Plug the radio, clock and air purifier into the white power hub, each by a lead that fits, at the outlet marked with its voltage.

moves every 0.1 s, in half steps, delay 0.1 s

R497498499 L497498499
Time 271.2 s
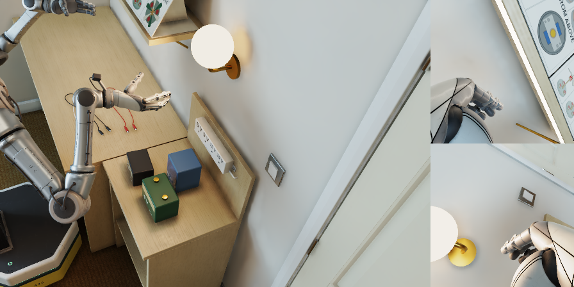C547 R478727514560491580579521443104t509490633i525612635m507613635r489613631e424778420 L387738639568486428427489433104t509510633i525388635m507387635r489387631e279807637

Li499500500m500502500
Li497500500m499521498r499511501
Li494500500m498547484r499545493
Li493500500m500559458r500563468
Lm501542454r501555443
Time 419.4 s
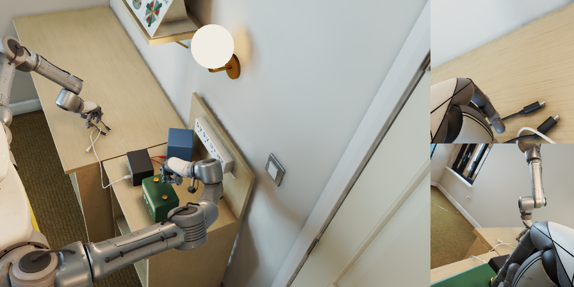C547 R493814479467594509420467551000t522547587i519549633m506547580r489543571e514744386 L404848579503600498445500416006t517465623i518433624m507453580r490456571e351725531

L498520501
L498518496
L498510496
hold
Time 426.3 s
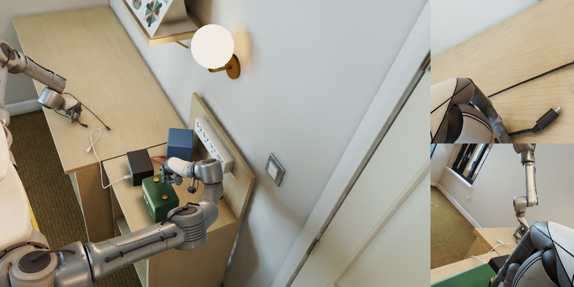C547 R493814479467594509420467551000t522547587i519549633m506547580r489543571e514744386 L379852588500600500460500408000t519454623i520442624m507452567r489453560e342728529

Lt501491496
Lt500497497i500504497m500500503r500501502
Lt499507499i499495499m500501506r500503507
Lt498514499i499488499m500501511r500501508
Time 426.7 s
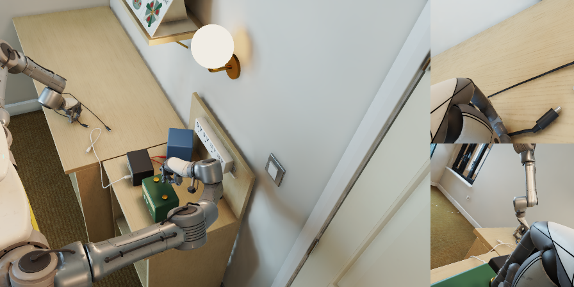C547 R493814479467594509420467551000t522547587i519549633m506547580r489543571e514744386 L379852588500600500460500408000t519454623i519442624m507452568r489453561e342728529

Lt497515500i498487500r500501506
Lr500501505
Lt499504500i499497500m500500502
Lm500500502
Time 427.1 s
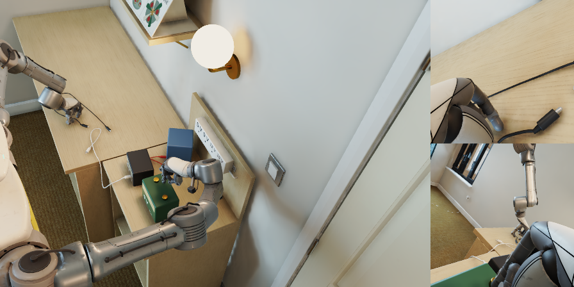C547 R493814479467594509420467551000t522547587i519549633m506547580r489543571e514744386 L379852588500600500460500408013t516470622i518428623m507453579r489456570e342728529

Li500501500
hold
L502496495
L514494487498496494500
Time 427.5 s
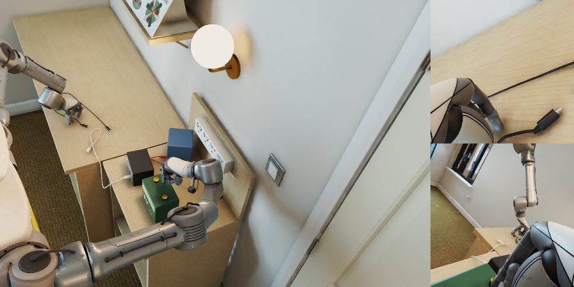C547 R493814479467594509420467551000t522547587i519549633m506547580r489543571e514744386 L380852588500600500460500408013t516470622i518429623m507453580r489457571e342728529

L527490478497492488500
L532490473496490486500
L531494472495490489500
L533498471495492489500
